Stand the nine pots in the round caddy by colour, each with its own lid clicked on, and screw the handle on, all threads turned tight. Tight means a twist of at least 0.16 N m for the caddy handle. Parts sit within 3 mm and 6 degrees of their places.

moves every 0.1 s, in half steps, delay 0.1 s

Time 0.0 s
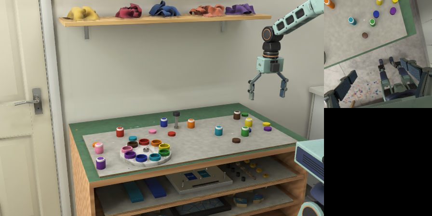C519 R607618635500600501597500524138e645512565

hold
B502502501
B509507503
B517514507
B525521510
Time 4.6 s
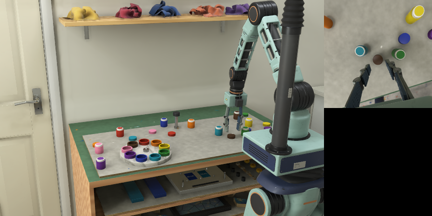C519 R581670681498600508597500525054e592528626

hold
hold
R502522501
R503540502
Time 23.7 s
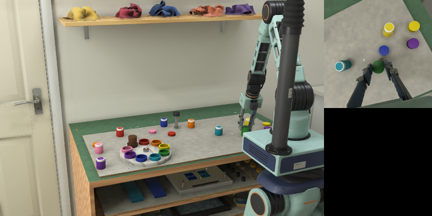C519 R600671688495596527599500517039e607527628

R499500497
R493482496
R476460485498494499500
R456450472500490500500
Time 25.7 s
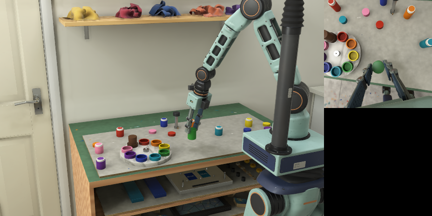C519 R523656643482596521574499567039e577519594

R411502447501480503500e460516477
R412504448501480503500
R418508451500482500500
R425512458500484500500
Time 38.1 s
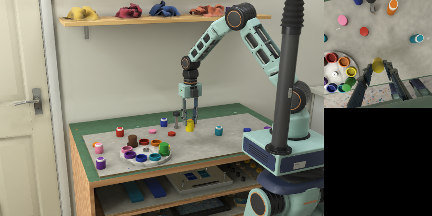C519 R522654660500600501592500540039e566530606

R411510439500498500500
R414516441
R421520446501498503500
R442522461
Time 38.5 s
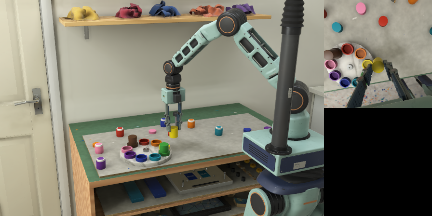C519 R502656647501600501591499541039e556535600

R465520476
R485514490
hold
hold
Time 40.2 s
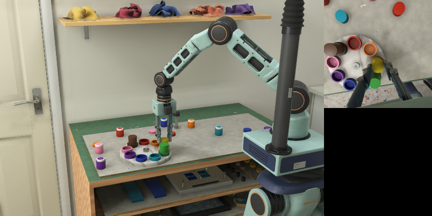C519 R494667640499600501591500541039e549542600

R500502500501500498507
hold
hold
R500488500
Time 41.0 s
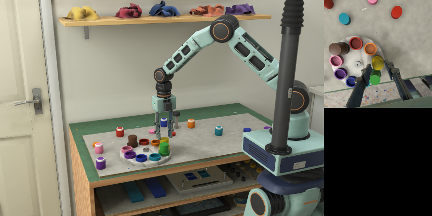C519 R494661641500600501591500541047e552538598

R568452531e547460501
R584468539e549462505
R594478542e550466510
R597482544e551470513
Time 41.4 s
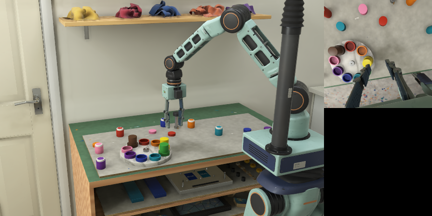C519 R508649647500600501591500541054e562529598

R596486546e548476514
R596488546e544480513
R598492547498500499500e543482515
R599494545e539486517
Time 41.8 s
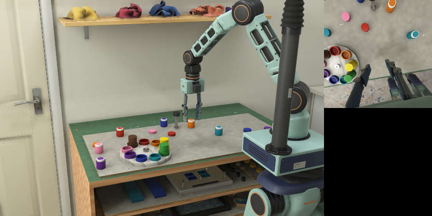C519 R529646657500600501591500541054e573524601

R599498545
R596502546
R596504546
R599508545
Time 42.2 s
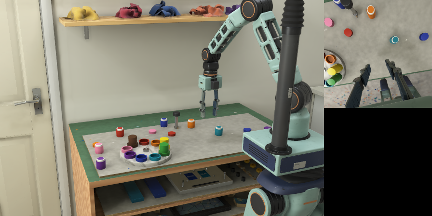C519 R551645667500600500591500542054e582521605

R597510544500500500500
R596514546
R598518547
R596520546
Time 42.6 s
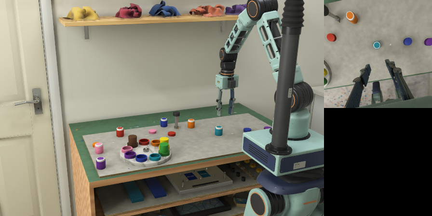C519 R573648677499600500591500541054e588521612

R595522545
R595526545
R596528546
R593530544e524528548
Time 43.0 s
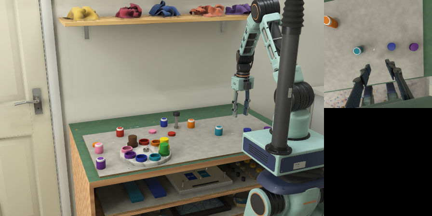C519 R594653687500600500591500542054e594525621

R591534543
R591536543
R591538543
R588542541
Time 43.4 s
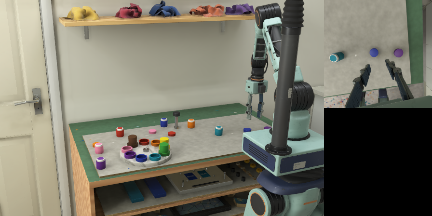C519 R617661698500600500591500541054e604534636

R580546538
R565542531
R542536519
R520522510
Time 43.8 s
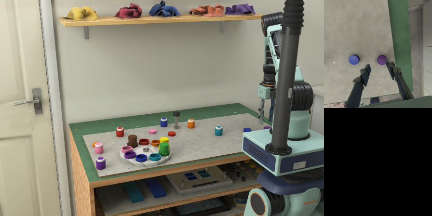C519 R632670705500600500591500542054e611541643

R507510504
hold
hold
hold
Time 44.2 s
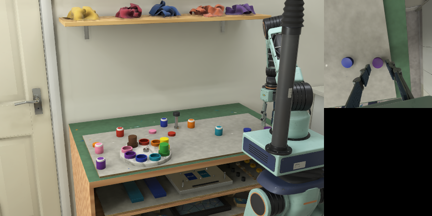C519 R635673707500600500591500541054e612544645

R498516499
R498530499
R498530499
R500518500500500500472
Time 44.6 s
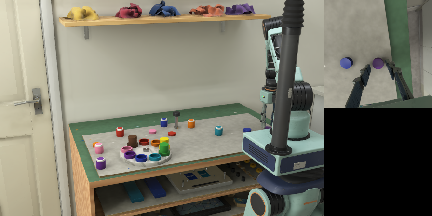C519 R635676706500600500591500541054e612545647

R502508501
R502504501
R500502500
hold
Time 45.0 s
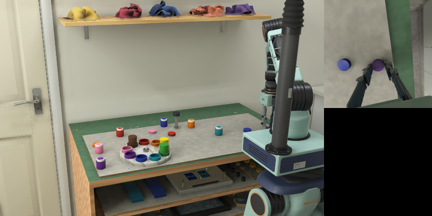C519 R635679707500600500591500542040e613547648

hold
hold
hold
R500472500
R500442500
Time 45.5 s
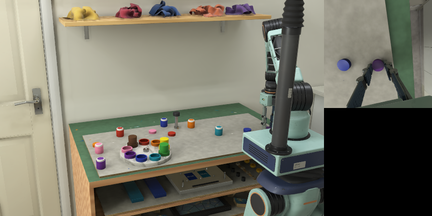C519 R635679707500600500591500541039e613547648

R500428500
R498438499
R499462502
hold
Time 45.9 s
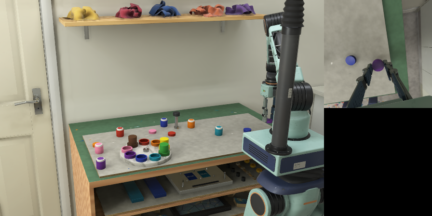C519 R635664706500600501591499542039e612539641

hold
hold
hold
hold
B500501500
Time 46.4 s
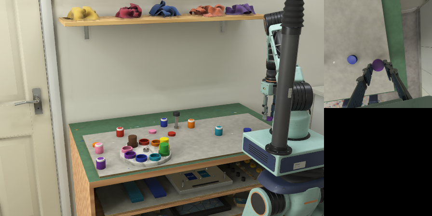C519 R635664707500600500591500541039e612539642

B500504500
B500509500
B500514500
B500519500
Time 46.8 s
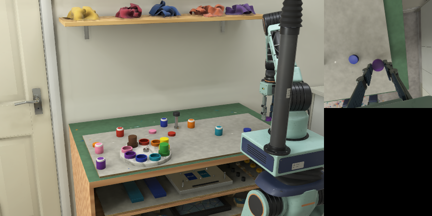C519 R633664706500600500591500541039e610539641

B500523500
B500527499
B500530499
B500532500
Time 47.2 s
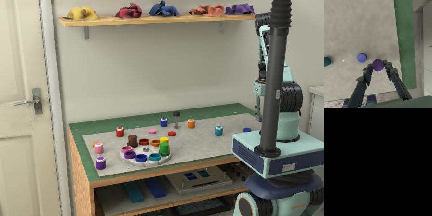C519 R623664702500600500591500541039e601539638

B500534500
B500535500
B500536499
B500537499
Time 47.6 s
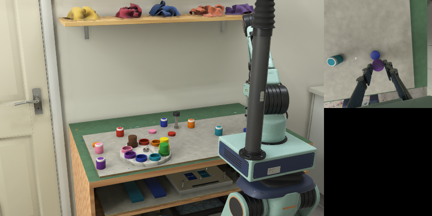C519 R608664697500600500591500541039e587539633

B500536500
B500536500
B500533500
B500530499
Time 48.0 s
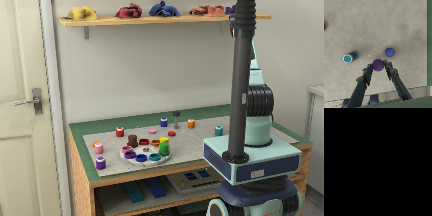C519 R593664692500600500591500541039e572539627

B500528499
B500525500
B500520500
B500516500
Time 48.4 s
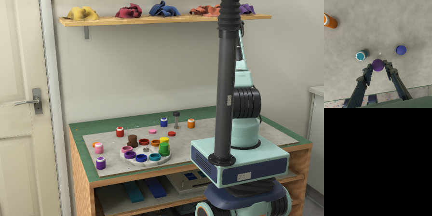C519 R582664688500600500591499541039e561539623

B500511500
B500507500
hold
hold
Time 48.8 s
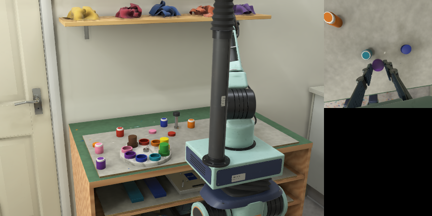C519 R578664686500600500591499541039e555539621

hold
hold
hold
R481496488
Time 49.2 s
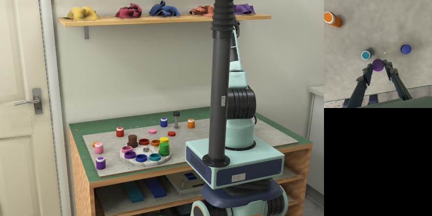C519 R579664686500600500591500541039e555539621

R458492476500498500500
R433486463500496500500
R417484455500496500500
R409484450498496499500
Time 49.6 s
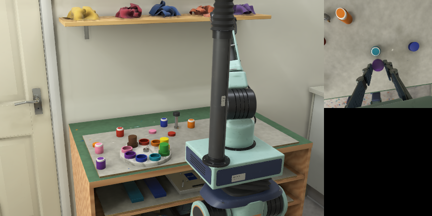C519 R568662680500600501590499543039e551535617

R405484448498494499500
R405484448499494502500
R408486447499496502500
R407488449497496501500
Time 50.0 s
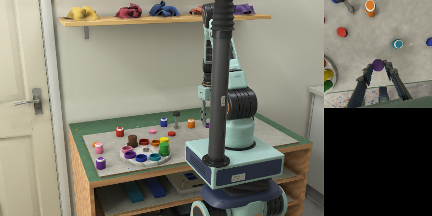C519 R547658669500600501589499546039e542528607

R405490448497494501500
R405492448
R407492449500496500500
R405492448500494500500
